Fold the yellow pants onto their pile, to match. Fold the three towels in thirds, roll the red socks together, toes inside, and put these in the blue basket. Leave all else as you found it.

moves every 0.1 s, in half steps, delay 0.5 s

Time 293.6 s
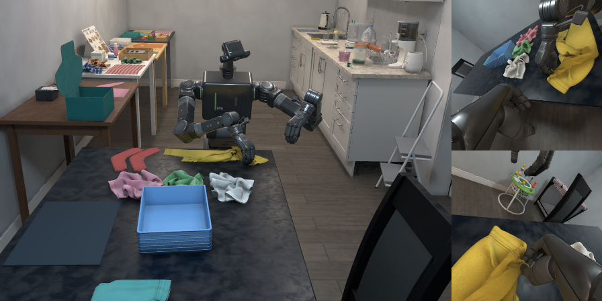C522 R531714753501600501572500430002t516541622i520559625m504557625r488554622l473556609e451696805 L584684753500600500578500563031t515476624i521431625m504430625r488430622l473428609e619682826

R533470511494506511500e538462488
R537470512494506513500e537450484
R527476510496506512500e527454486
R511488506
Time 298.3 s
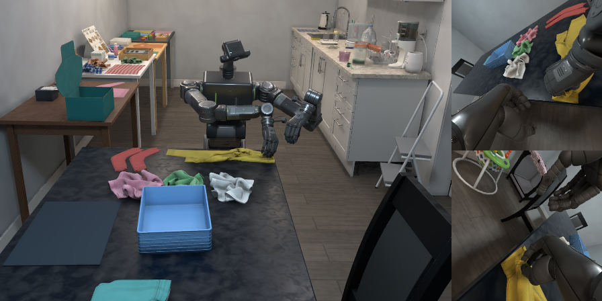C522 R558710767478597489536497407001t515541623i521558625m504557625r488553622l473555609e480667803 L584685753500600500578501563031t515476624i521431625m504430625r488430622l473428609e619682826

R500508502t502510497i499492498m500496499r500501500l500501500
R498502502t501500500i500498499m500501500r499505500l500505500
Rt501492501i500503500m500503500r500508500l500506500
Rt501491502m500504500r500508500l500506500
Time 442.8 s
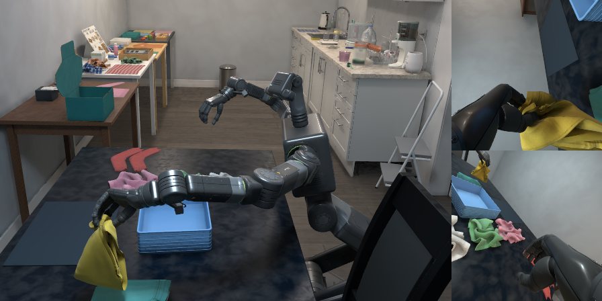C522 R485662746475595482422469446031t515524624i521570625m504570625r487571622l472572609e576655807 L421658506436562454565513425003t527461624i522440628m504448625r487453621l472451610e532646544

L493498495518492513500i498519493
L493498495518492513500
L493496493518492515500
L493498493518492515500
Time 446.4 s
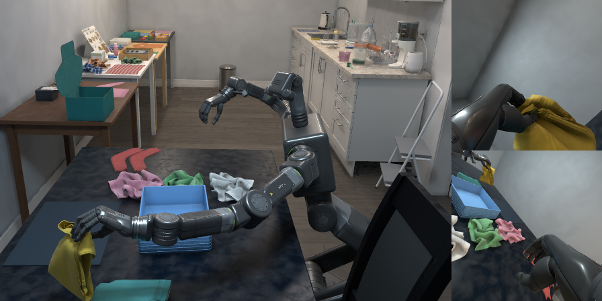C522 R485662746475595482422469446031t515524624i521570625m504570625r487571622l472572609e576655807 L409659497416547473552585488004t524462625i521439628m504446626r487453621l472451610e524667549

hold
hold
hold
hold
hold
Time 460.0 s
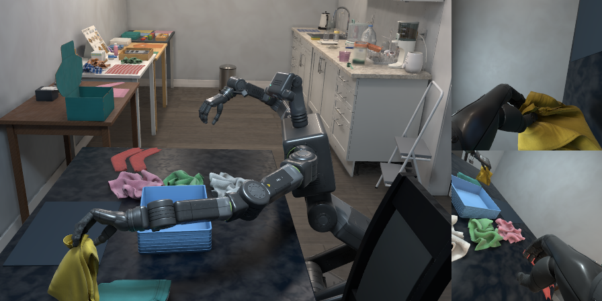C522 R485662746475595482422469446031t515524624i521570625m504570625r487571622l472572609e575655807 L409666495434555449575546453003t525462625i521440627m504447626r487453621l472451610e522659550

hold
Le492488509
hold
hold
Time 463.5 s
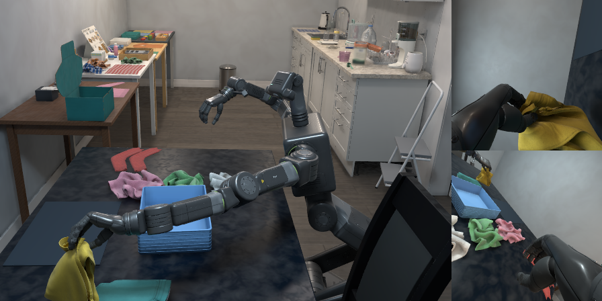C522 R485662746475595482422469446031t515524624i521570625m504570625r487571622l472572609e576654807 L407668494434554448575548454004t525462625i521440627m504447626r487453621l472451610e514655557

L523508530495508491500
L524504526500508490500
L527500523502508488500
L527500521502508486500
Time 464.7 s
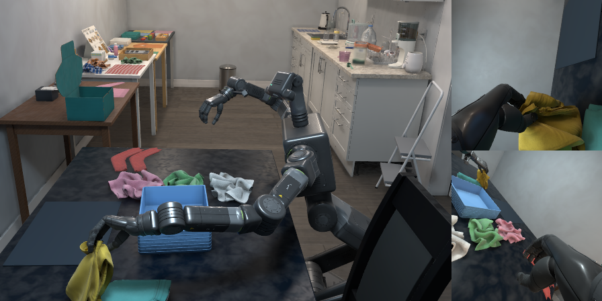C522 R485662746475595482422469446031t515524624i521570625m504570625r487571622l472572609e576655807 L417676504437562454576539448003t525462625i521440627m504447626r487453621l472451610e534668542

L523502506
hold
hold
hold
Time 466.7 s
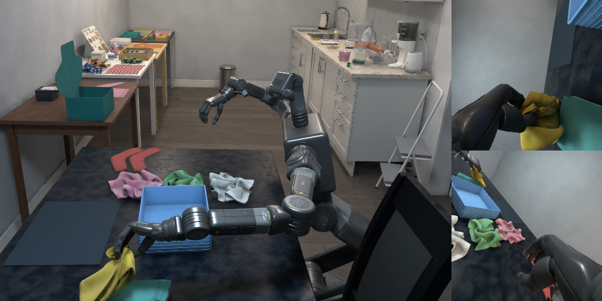C522 R485662746475595482422469446031t515524624i521570625m504570625r487571622l472572609e576655807 L434681505438564455576537447003t525462625i521440627m504447626r487453621l472451610e555663534

L526514492515494507500
L521510493512496504500
L517508497510498504500
L516508499508498503500
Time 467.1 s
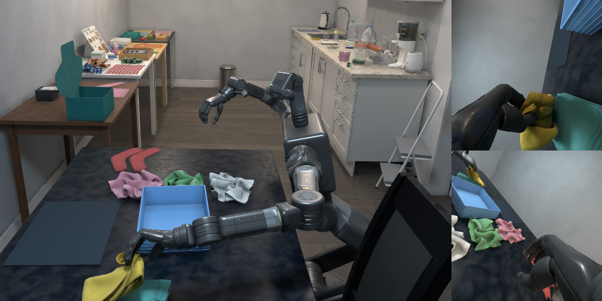C522 R485662746475595482422469446031t515524624i521570625m504570625r487571622l472572609e576654807 L441686503437565458576542450003t525462625i521440627m504447626r487453621l472451610e562657533

L514506498508498503500
L514508498508498503500
L514512498510496504500
L517518497513496506500
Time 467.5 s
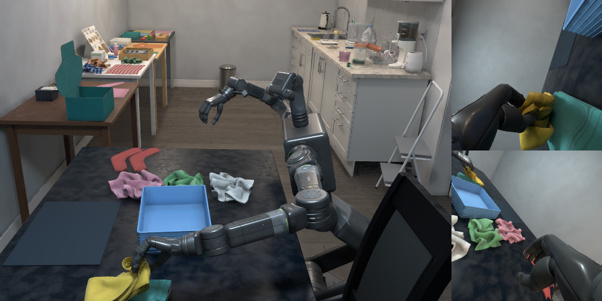C522 R485662746475595482422469446031t515524624i521570625m504570625r487571622l472572609e576655807 L445689502435566462576549457004t525462625i521440627m504447626r487453621l472451610e566656533

L519522495515494507500
L521528495519494509500
L521530497521494509500
L521530497521494509500
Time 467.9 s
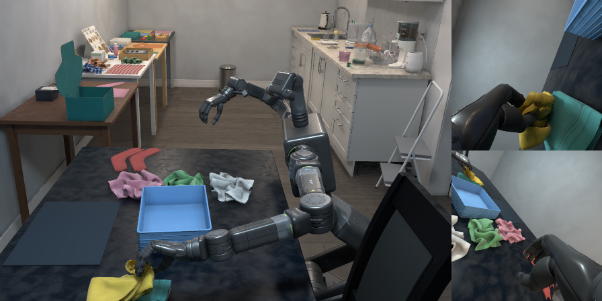C522 R485662746475595482422469446031t515524624i521570625m504570625r487571622l472572609e576654807 L448691501434567465575554461004t525462625i521440627m504447626r487453621l472451610e569659532

L521526497519494507500
L514518498
L506504499504500503500
hold
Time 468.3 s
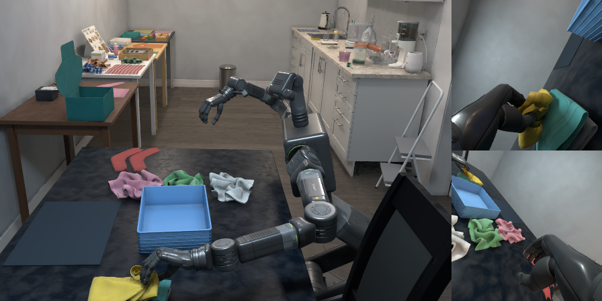C522 R485662746475595482422469446031t515524624i521570625m504570625r487571622l472572609e576654807 L451697500432567470574561471004t524462625i521440627m504447626r487453621l472451610e572667533

hold
hold
hold
hold
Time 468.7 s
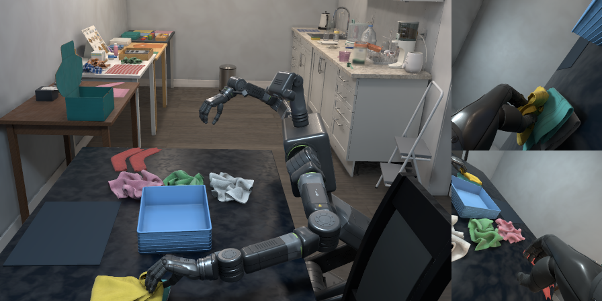C522 R485662746475595482422469446031t515524624i521570625m504570625r487571622l472572609e576654807 L454701500430567475571567480005t524463625i521440627m504446626r487453621l472451610e576675534

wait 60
L502498500
L502496500t494481493i499517494m501506497r500499500l500499500
L502496500t493492497i500509497m500500499r500493501l498493500e500502500
L502494500500498498500t492498499i500505498m500499499r500492500l500494500e500504500
L504494501t491505499i500497498m500493499r500492499l500487500
L502492500t491499499i499503498m500498500r500495500l501495500
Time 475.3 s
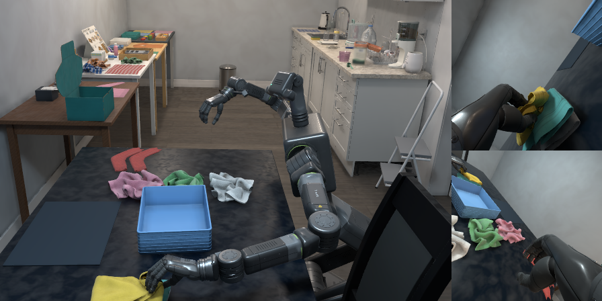C522 R485662746475595482422469446031t515524624i521570625m504570625r487571622l472572609e576654807 L454701500429567476571568480005t524463625i521440627m504446626r487453621l472451610e576676534

Lt492503499i499498498m501493500r500491500l500494500
Lt495504498i499498498m501494499r500492501l501494500
L502496500i500497498m501494499
Lt498503499i500497499
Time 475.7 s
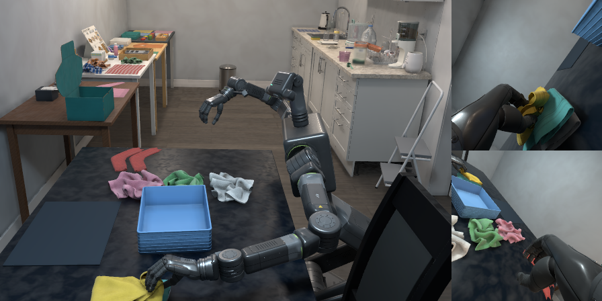C522 R485662746475595482422469446031t515524624i521570625m504570625r487571622l472572609e576655807 L454701500430567475571567480008t522465625i522440627m504444626r487448622l471446609e576676534

Lt501500500i500496500m500498500r500501500l500501500
Lt503492499i500501500m500502499r500503500l500503500
Lt504484497i500506500m500504499
L504496503498500500500t503480495i500510499m500506499
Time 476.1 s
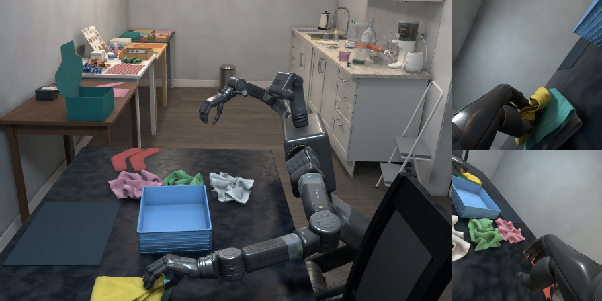C522 R485662746475595482422469446031t515524624i521570625m504570625r487571622l472572609e575655807 L454700500430567475572567481018t514469624i521438625m504436625r487438621l472437610e576676534

L508496511497502493500t502485495
L515498521496502487500t502490496r500501500l500501500e517476497
L518498527495504483500t501494498i500506498r500502500l500502500e517464495
L520496528495504483500t501497500i500504499m500503500e519458495
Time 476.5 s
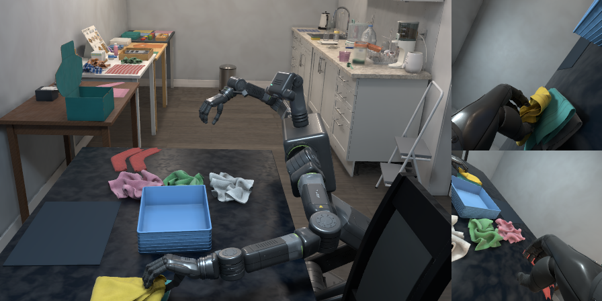C522 R485662746475595482422469446031t515524624i521570625m504570625r487571622l472572609e575655807 L455700500430567475572567481022t514470623i521434624m505433625r487437622l472435610e576676534

L518496529495504483500t500499500i500502499m500502500e515452494
Re502496502 L518498529494502485500t501500500i500501500e515454496
L521498530496502489500r500501500l500501500e518464501
L525500530t500500501i500501500e526478502
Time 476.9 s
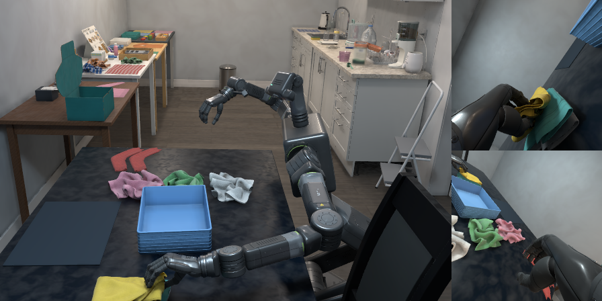C522 R485662746475595482422469446031t515524624i521570625m504570625r487571622l472572609e575655807 L456701501433570475574564479010t515461622i521437625m504435625r487439622l473437610e578674534

L528500529t499500500i500501500e530486503
L526498528t499500500e530486505
L528498529l500501500e528484504
L528500529e528486504
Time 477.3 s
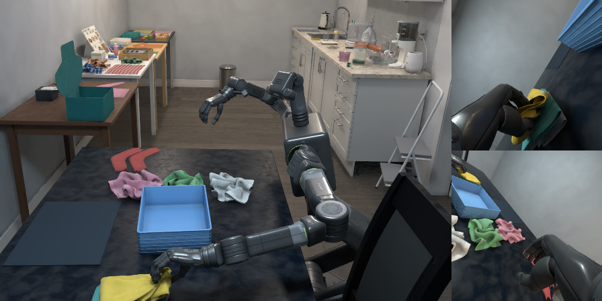C522 R485662746475595482422469446031t515524624i521570625m504570625r487571622l472572609e576654807 L460701507441576473580554475013t515464623i521437625m504436625r487441622l473439610e581665533

L535488524t499500500r500499500l500499500e537482508
L545486520t500502500i500499500m500499500r500495500l500495500e545482511
L550482514t500504500r500493500l500493500e550484514
L545474511t500504500i500498500m500498500r500494500l500493500e544480513
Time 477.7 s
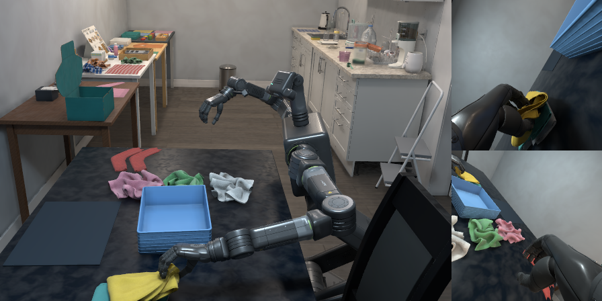C522 R485661746474595482422469446031t515524624i521570625m504570625r487571622l472572609e576654807 L465701512442577473581552474015t516467624i521436625m504437625r487442622l473439610e586661533

L528474501505496493500t499504500m499498500r500496500e517452507
L507470493510490485500e485420504
L489466490513488482500t500502500i500499500m500499500r500498500l500499500e461402504
L484466489516486478500e452402508
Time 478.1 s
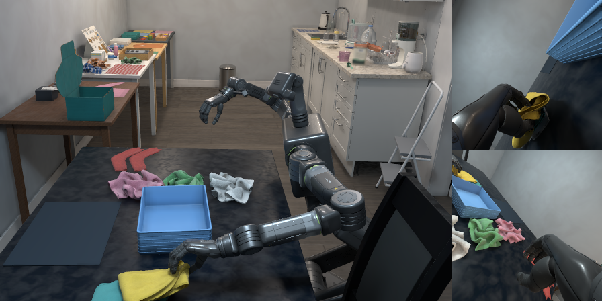C522 R485662746475595482422469446031t515524624i521570625m504570625r487571622l472572609e575655807 L472700517442577473582552474017t515468624i521436625m504437625r487440622l472439610e593658535

L484460487516484476500i500498500m500499500l500498500e451412512
L486458486516484476500i500499500m500499500r500499500e453426515
L486458486518484477500t500501500i500498500m500498500r500498500e455440513
L486458486518484477500
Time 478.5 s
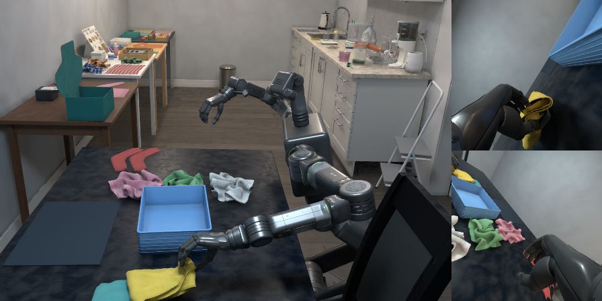C522 R486661746474595482422469446031t515524624i521570625m504570625r487571622l472572609e576654807 L478695517446580474584549479024t515473624i521434625m504434625r487434622l472432610e597648537

L486458484518484477500t500502500m500498500l500498500
L486460484516484478500t500501500i500499500
L486460486516484478500t500502500i500498500m500498500r500499500
L486460486516484476500m500499500
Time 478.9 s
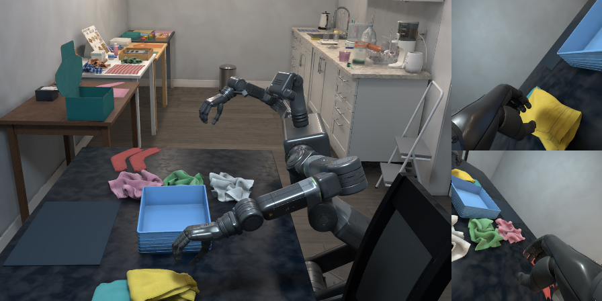C522 R485662746475595482422469446031t515524624i521570625m504570625r487571622l472572609e575655807 L475688515463590478593537492026t515474624i521433625m504433625r487433622l472430610e588631539

L488466488513486480500i500499500
L495480493
L500492500502498498500
hold
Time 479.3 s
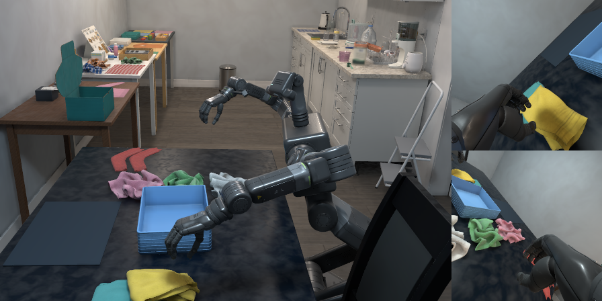C522 R485662746475595482422469446031t515524624i521570625m504570625r487571622l472572609e576654807 L473681512480597487598521507029t515475624i521432625m504431625r487431622l472429610e579623541

hold
L502498500
hold
hold
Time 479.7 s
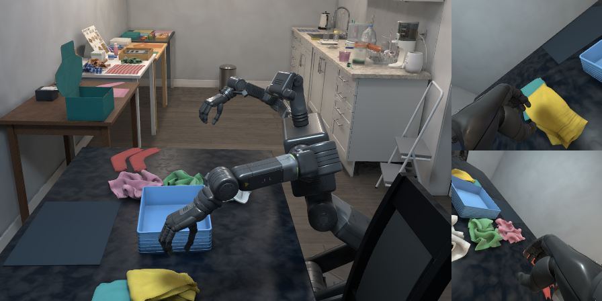C522 R485662746475595482422469446031t515524624i521570625m504570625r487571622l472572609e576654807 L471675510494600494598507517032t515476624i521430625m504430625r487430622l472428610e571621541

L500500500
hold
hold
hold
L481510493495494495500
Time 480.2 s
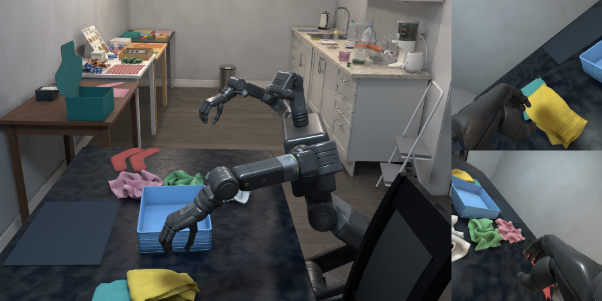C522 R485662746475595482422469446031t515524624i521570625m504570625r487571622l472572609e576654807 L471675510493600495598507517032t515476624i521430625m504430625r487430622l472428610e571621541

L460524481491490491500t500499500i500501500e438494510
L447534475490488488500m500501500e417496513
L445532475489488490500m500501500
L445528475487488490500
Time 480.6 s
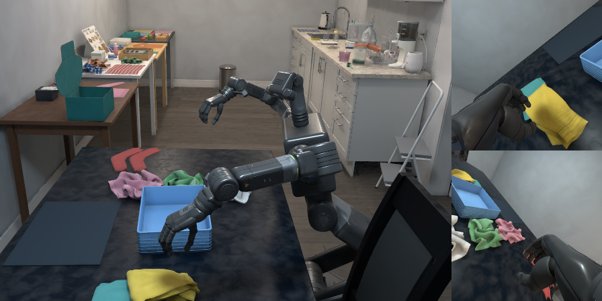C522 R485662746475595482422469446031t515524624i521570625m504570625r487571622l472572609e576654807 L471675510493600495598507517032t515476624i521430625m504430625r487430622l472428610e571622541

L447530475487488490500r500501500l500501500
L447530475488488488500i500501500
L447532475488488488500
L449532476487488490500t500495499i500503499m500501499
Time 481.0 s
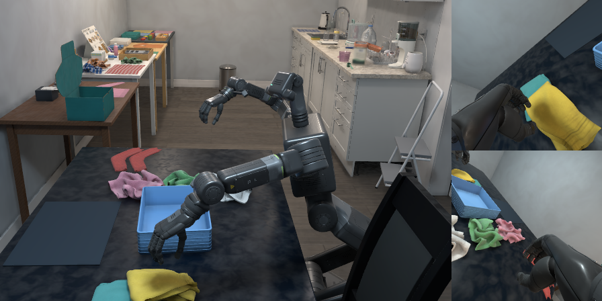C522 R485662746475595482422469446031t515524624i521570625m504570625r487571622l472572609e576655807 L463680506500599489597502523030t515476624i521431625m504431625r487430622l472428610e560621543

L447532475487488490500t500499500i500501500m500499500
L451530476489488490500t500496500i500502500m500501500
L453528478489490490500t500501501i500499501
L468522485491494492500t500501500
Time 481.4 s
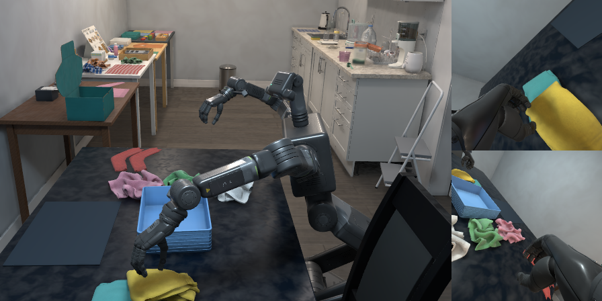C522 R485662746475595482422469446031t515524624i521570625m504570625r487571622l472572609e576654807 L453687500510598482595496531030t515475624i521431625m504431625r487431622l472429610e543623547

Lt500502500i500499500
hold
hold
hold
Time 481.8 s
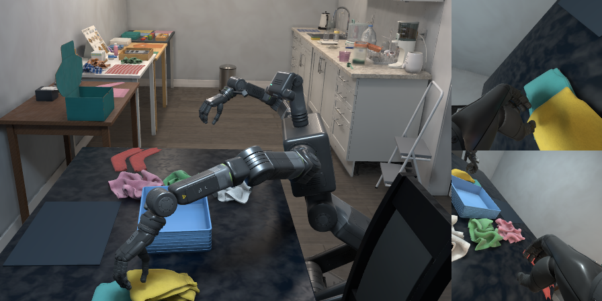C522 R485662746475595482422469446031t515524624i521570625m504570625r487571622l472572609e576654807 L442693495519595476592491539026t515473624i521433625m504431625r487431622l472429610e524633554

hold
L504502503
L506506501500498502500
L508508501
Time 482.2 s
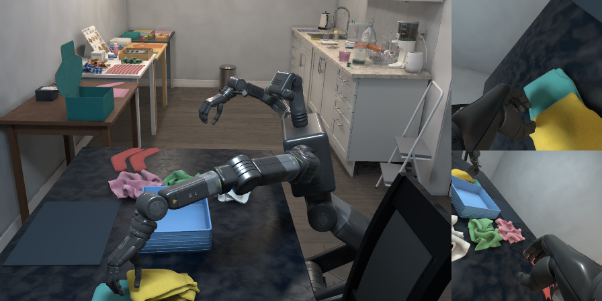C522 R485662746475595482422469446031t515524624i521570625m504570625r487571622l472572609e576655807 L439696493522594474591490541027t515474624i521432625m504432625r487431622l472429610e515642558

L508508501
L508508501
L508508501
L508510503
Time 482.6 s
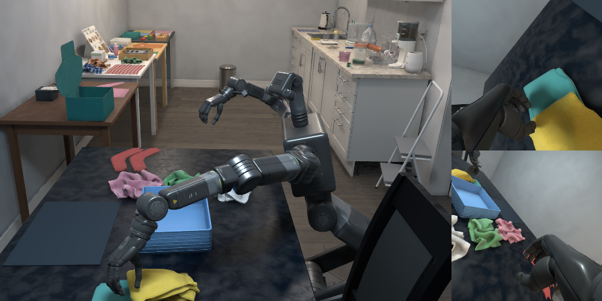C522 R485662746475595482422469446031t515524624i521570625m504570625r487571622l472572609e576655807 L439696493522594473591490541027t515474624i521432625m504432625r487431622l472429610e515642558

L506508503
L504508501
L502508500
L502510500
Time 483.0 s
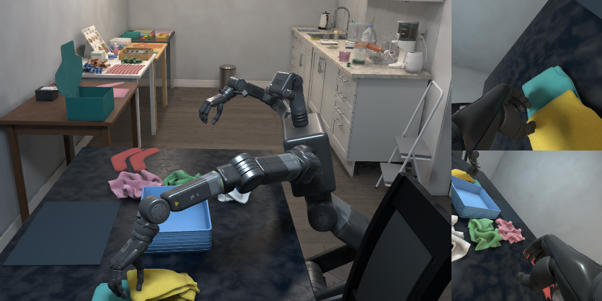C522 R485662746475595482422469446031t515524624i521570625m504570625r487571622l472572609e576655807 L440699493521594474590491542027t515474624i521432625m504432625r487431622l472429610e517640557

L502510502
L502510502
L502508500
L502496500
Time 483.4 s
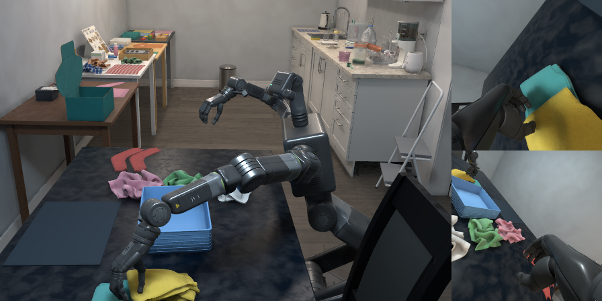C522 R485662746475595482422469446031t515524624i521570625m504570625r487571622l472572609e576655807 L441701493521594474590491542027t515474624i521432625m504432625r487431622l472429610e518640556

hold
Lt502500500
hold
hold
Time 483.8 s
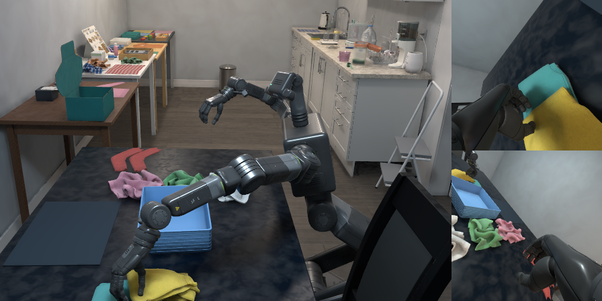C522 R485662746475595482422469446031t515524624i521570625m504570625r487571622l472572609e576654807 L441703494522594474590491542028t514474624i521432625m504432625r487431622l472429610e518641556

Lt502500501
hold
Lt502500501
hold
L502500500500500498500t503500500
L500502500499500492500
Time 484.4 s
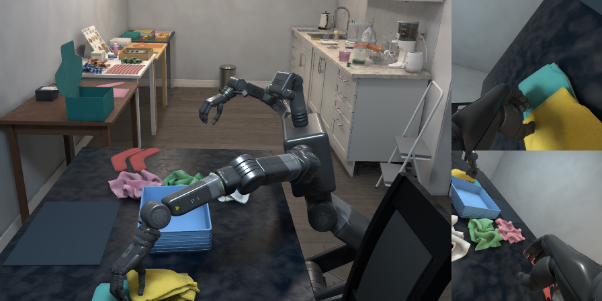C522 R485662746475595482422469446031t515524624i521570625m504570625r487571622l472572609e576655807 L441702494522594474590491542028t514474624i521432625m504432625r487431622l472429610e518641556

L498502498498500488500
L498504500498500486500
L502506502500500490500t500497499i500501500r500505500l500505500
L506506503501500494500t500492498i500503499m500501500r500506500l500506500
L510502504t500487497i500505499m500502499
L510500504t501484496i500507498m500504499
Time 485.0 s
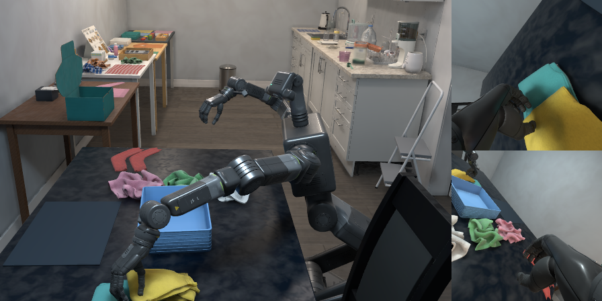C522 R485662746475595482422469446031t515524624i521570625m504570625r487571622l472572609e576654807 L441702493524593474590489542027t516474625i521432625m504432625r487431622l472429610e516643557

L508498503t501489497i500505499m500503499
L506498503t501492498i500504499r500502500l500502500
L506498503t501493498i500504499m500502500
L508498503m500503500l500502500
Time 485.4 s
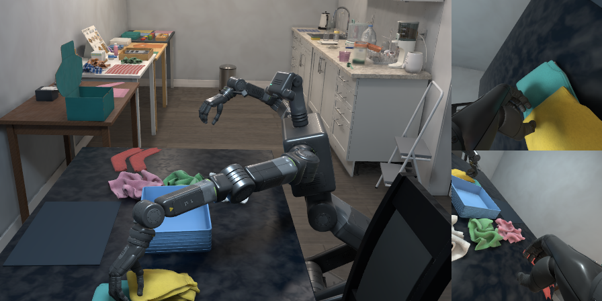C522 R485662746475595482422469446031t515524624i521570625m504570625r487571622l472572609e576655807 L441703493531591473589483542025t515472624i521433625m504432625r487435622l472433610e511651561

L508498503t501494498i499504499r500502500l500502500
L508498503t501494498i499505499m500503499l500502500
L506498503r500502500
L506496503m500502500l500501500
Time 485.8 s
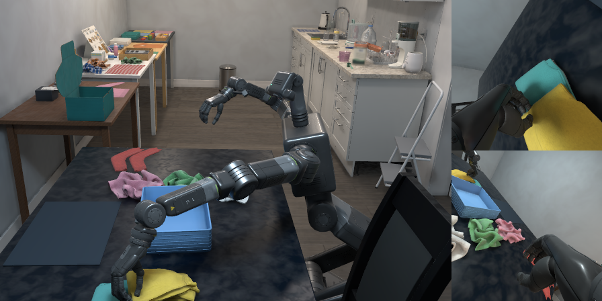C522 R485662746475595482422469446031t515524624i521570625m504570625r487571622l472572609e576655807 L442703494531591473589482542009t515461621i521439624m504436624r487437622l472435610e513647559

L506498501t502494498i500505499r500502500l500501500
L506498501
Li500506499m500502500l500502500
Lt502494498r500501500
